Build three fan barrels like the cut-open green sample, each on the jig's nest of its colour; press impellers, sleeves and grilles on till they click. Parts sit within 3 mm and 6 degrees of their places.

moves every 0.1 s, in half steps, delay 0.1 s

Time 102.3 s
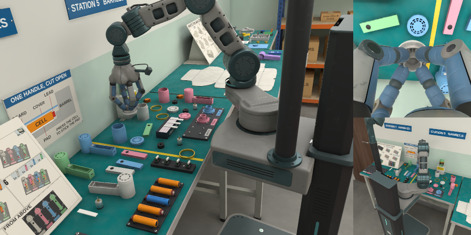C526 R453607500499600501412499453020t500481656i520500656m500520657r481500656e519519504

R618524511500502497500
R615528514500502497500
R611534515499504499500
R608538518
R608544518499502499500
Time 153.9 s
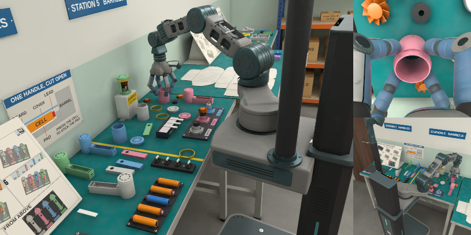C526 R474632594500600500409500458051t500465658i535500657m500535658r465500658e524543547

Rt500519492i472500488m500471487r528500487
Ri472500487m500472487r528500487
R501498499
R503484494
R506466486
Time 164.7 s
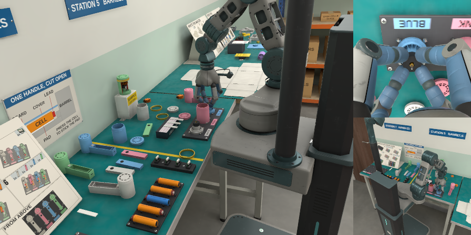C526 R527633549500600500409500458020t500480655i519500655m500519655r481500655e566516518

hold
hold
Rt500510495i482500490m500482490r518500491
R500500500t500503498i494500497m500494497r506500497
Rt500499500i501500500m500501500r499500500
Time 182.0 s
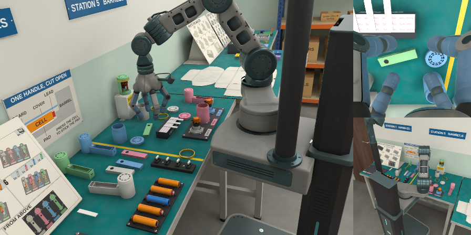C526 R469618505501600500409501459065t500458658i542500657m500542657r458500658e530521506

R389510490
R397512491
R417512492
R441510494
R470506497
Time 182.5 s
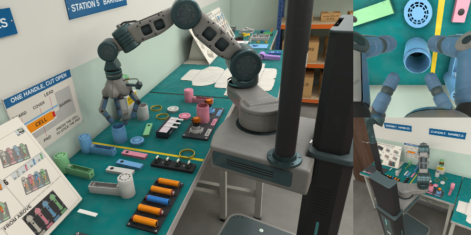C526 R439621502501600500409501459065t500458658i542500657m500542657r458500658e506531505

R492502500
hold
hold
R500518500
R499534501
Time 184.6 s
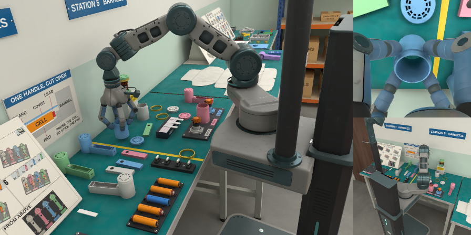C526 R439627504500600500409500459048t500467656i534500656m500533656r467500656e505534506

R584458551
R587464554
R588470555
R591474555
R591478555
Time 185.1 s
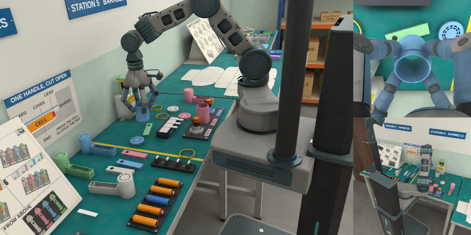C526 R460617518499600500409499459048t500467656i534500656m500533656r467500656e527523511

R594482555
R594486555e579484507
R594488553
R595490551
R595494551
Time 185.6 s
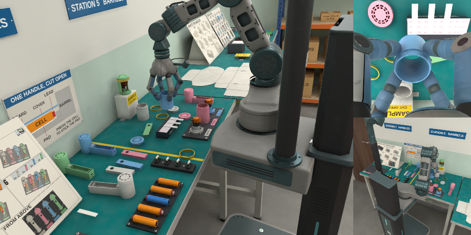C526 R483612531499600500409499459048t500467656i534500656m500533656r467500656e548517514

R597496550
R598498549
R597500544
R596504537
R591506531
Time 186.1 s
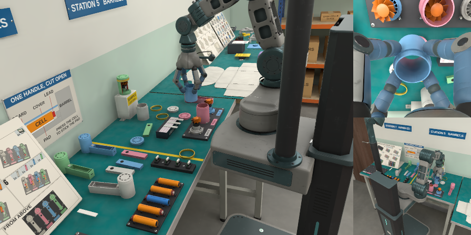C526 R511611545499600500409499458048t500467656i534500656m500533656r467500656e567513512

R571508522
R550508514
R524506505
R507502502
hold
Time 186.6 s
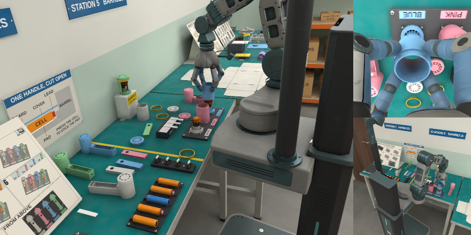C526 R527613550500600500409500459048t500467656i534500656m500533656r467500656e576512510

hold
hold
R499518499
R497536500i473501487m501473487r526501488
R500548500
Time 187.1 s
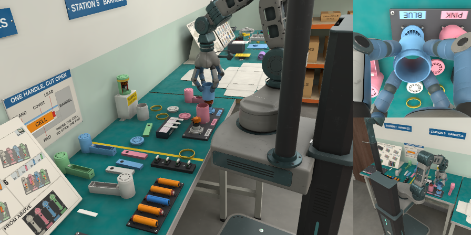C526 R527614550500600500409500459048t500467656i534500656m500533656r467500656e575512510

R500548500
R500544500e482514516
R500540500e485514513
R501534499e488510511
R501528499e488508511
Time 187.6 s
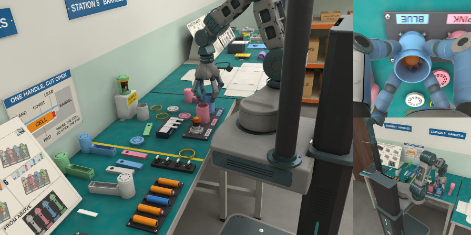C526 R527627550500600500409500459048t500466656i534500656m500533656r467500656e570515515

R500522500i473501488m501473488r526501488e490506509
R500526500e488508511
R500526500e490508509
Re491508508
hold
hold
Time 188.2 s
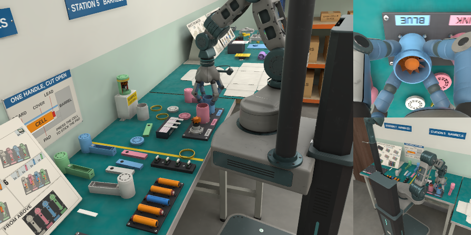C526 R527629550499600501409500459047t500466656i534500656m500533656r468500656e568515516

R500514500t500512495i480500492m500480492r520500492
R500506500t500504499i493500498m500493498r507500498
R500504500t500499500i501500500m500501500r499500500
Rt500497500i503500500m500503500r497500500
Rt500496500i504500500m500504500r496500500
R500500500t500499500i500500499m500500499r500500499
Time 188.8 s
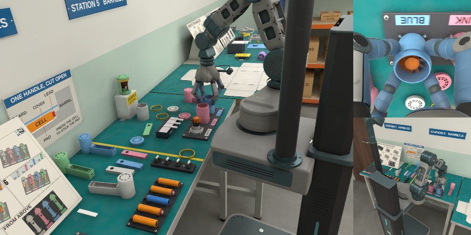C526 R527629550500600500409500459052t500464656i536500656m500535656r465500656e569515516

R497474500t500495500i505500500m500506500r494500500
R492448500t500494501i505500501m500507501r493500501
R465436500500502500500i506500501m500508501r492500501
R435440500500504500500t500496501i504500501m500505501r495500501
R407458498499504499500i503500501m500503501r497500501
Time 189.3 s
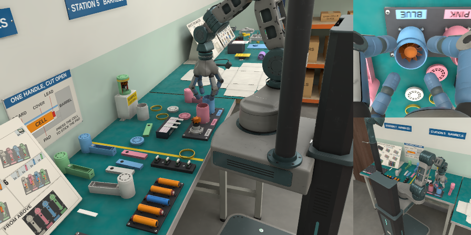C526 R524620550500600501409500459066t500457657i542500656m500542656r458500657e571513513

R393478495499504499500
R387496495500504500500
R386506496500504500500r499500500
R387512495500504500500e413530523
R387514495501504501500e414536519
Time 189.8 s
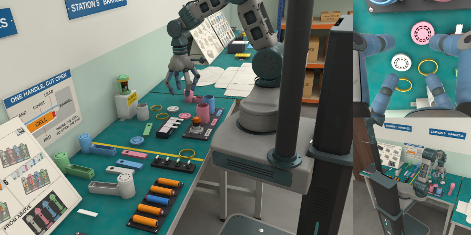C526 R500615549500600500407500462071t500455657i545500657m500545657r455500657e553516519

R387516495501504501500
R388520496500504503500
R391522496500504503500
R400518497501504501500
R419514498
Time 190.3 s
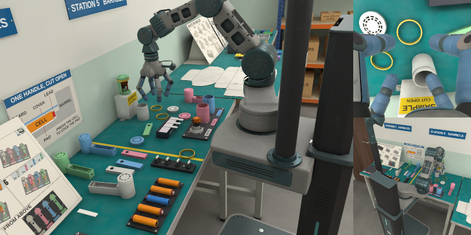C526 R468619548500600499406500467071t500455657i545500657m500545657r455500657e529526523

R443512500501502501500
R472506501
hold
hold
hold
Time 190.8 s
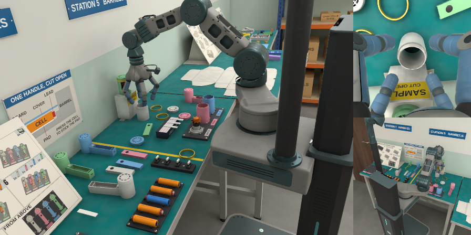C526 R455622548500600500405500468071t500455657i545500657m500545657r455500657e518531524

R501516499
R501530499
R500536500
R500532503
R501528501
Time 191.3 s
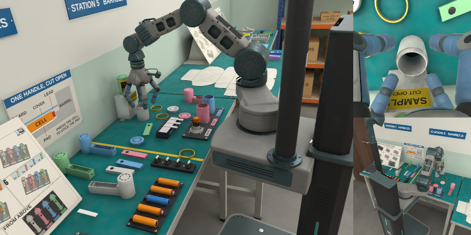C526 R455627548500600500405500468071t500455657i545500657m500545657r455500657e517533525

R500524500
R500516500
R500512500t500505500i495500500m500494500r506500500
Rt500511500i489500500m500488500r512500500
R497502500t500511500i489500500m500488500r512500500
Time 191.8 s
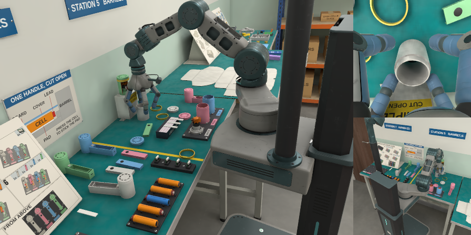C526 R455632548500600500405500468071t500455657i545500657m500545657r455500657e515535525

R496500501t500504500i496500500m500499500r504500500
Rt500500499i496500498m500495498r504500498
Rt500507496i486500494m500485493r515500493
Rt500515493i475500489m500473488r526500488
Ri476500489
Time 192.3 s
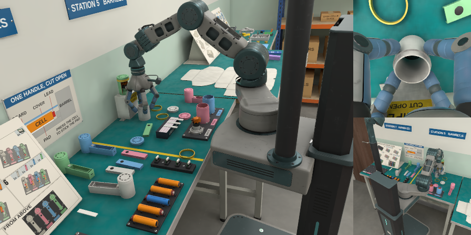C526 R454633548500600500405500468052t500464657i535500657m500536657r465500657e515535526

hold
R500496500
R500478500e511496498
R501458499e517488495
R512452492
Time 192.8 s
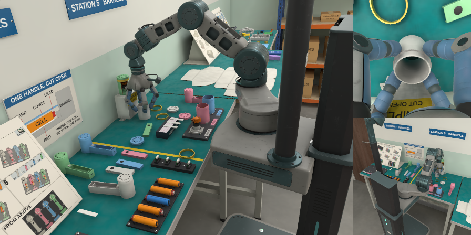C526 R454631548500600500405500468048t500467655i533500656m500533656r467500656e515535525

R522460483
R543464469500498500500
R563464456500496500500
R576466444500494500500
R581470440
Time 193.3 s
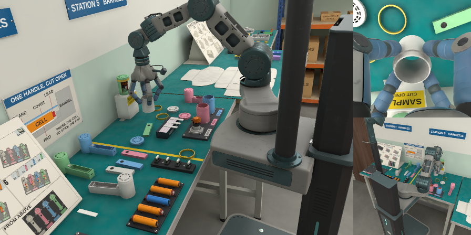C526 R463620542499600501406500467048t500467655i533500656m500533656r467500656e526526521

R584474440499496499500
R586476440499496499500
R585480439499494499500
R585484439
R586488440497496497500
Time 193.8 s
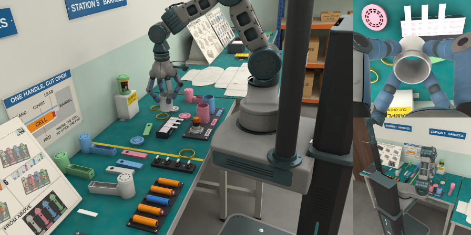C526 R482614528499600501407499463048t500467655i533500656m500533656r467500656e548515512

R586492440497496497500
R583498443499496499500e578488473
R577502448499496499500e571492474
R561506460499496499500e550494484
R541510474e530496492
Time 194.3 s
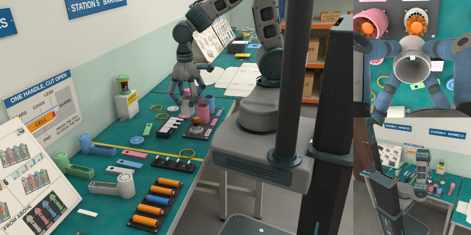C526 R506612511499600501409499460048t500467655i533500656m500533656r467500656e569511504

R520508487
hold
R500500500499498499500
hold
hold
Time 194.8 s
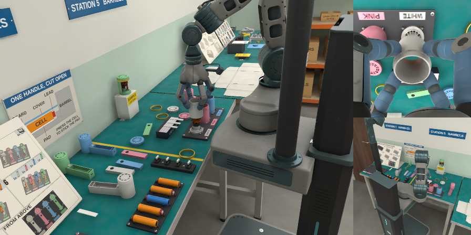C526 R512613507500600500409500458048t500467655i533500656m500533656r467500656e573510503

R499518499
R497536497
R499548499
R500548500
R503546500
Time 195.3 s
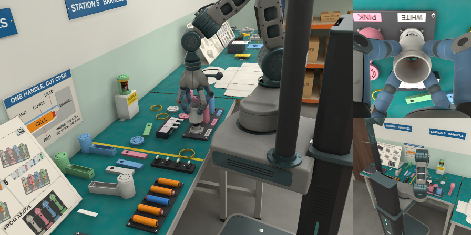C526 R512620507500600500409500458048t500467655i533500656m500533656r467500656e569511504

R500540500
R500534500
R500528500
R500522500
R500526500
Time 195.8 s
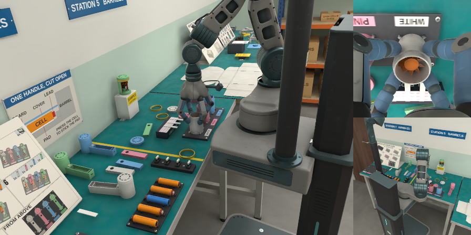C526 R512629507500600500409500458048t500467655i533500655m500533656r467500656e562512504

R501524499
hold
hold
R501514499t500507498i488500496m500488496r512500496
R503504500t500500501i500500501m500500501r500500501
R503504500t500498500i502500500m500502500r498500500
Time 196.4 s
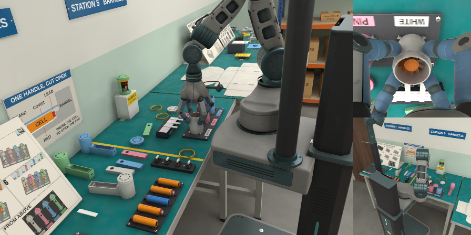C526 R512629507499600500409499458048t500466654i533500655m500533655r467500655e562512504

Rt500497500i502500500m500502500r498500500
R500504500
R499496499
R499476499t500501500
R499456496t500501500
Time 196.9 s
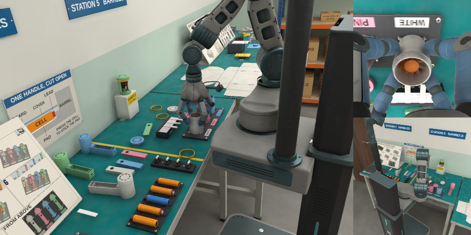C526 R512629507500600500409500458054t500463655i536500655m500536656r464500656e562512504

R491448478
R484452455t500500503i500500503m500499502r501500502
R475474431
R470498411i499500502m500498501
R471520405t500504500i496500500m500496500r504500500e439504493
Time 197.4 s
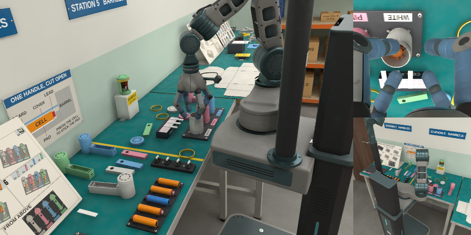C526 R509618498499600500409499458053t500464657i536500657m500536657r464500657e567511503

R473534405t500503499i495500499m500496499r504500499e425504489
R479544414t500509497i486500495m500486495r514500495e425508479
R485548421t500503499i495500498m500495498r505500498e428510471
R492540440t500509497i486500495m500486495r514500495e442510472
R495530462t500500501i499500501m500500501r500500501
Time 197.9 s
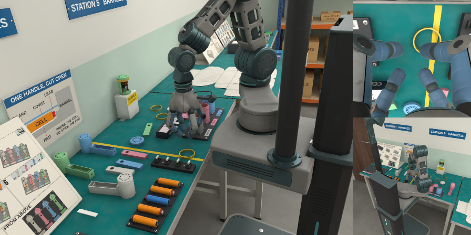C526 R502627475500600500409500458036t500471656i526500655m500526655r474500655e548512498

R499516482t500497502i506500503m500507503r493500503
R502506493i510500504r490500504
hold
hold
R499514501500502500500
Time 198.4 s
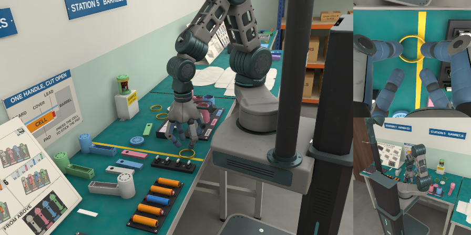C526 R502632469500600500409500458043t500469657i530500657m500531657r469500657e543513495

R499528501
R500534500
R500530500
R500526500
R500520500
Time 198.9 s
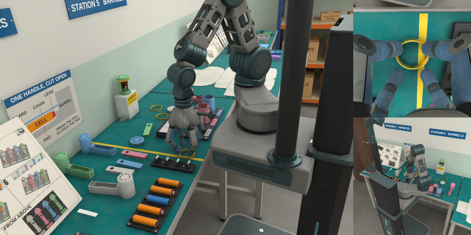C526 R502638469500600500409500459044t500469657i532500658m500531657r468500657e539515493

R500514500
R500512500t500505500i495500500m500496500r505500500
hold
R500506500t500499500i499500500r499500500
Rt500498500i501500500m500495500r499500500
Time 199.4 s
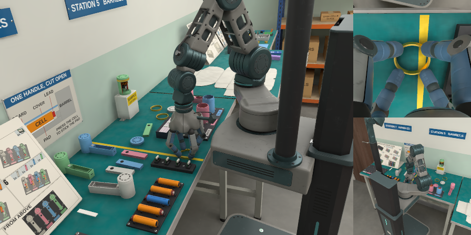C526 R502641469500600500409500459042t500470658i531500658m500531657r469500657e536517491

Rt500508497i487500495m500489496r512500496
Rt500516494i477500490m500480491r522500491
R501508501t500513495i482500493m500485493r518500493
R501506501t500511496i484500493m500486493r516500493
R503486503t500512496i483500493m500484493r517500493
R502460509t500513495i482500492m500483492r518500492
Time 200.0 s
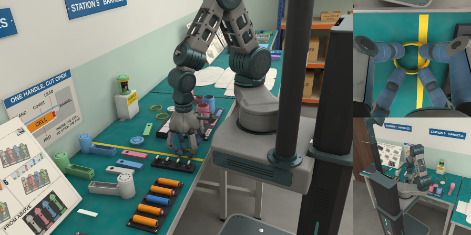C526 R501641469500600500409500459035t500473657i527500656m500526656r473500656e537517491

R503430521i480500491m500482491r520500491
R508416539t500514494m500481491r521500491
R516420559t500515493i478500489m500480490r522500490
R522430575t500516493i477500489m500479489r523500489
R526448588i476500488m500477488r524500488
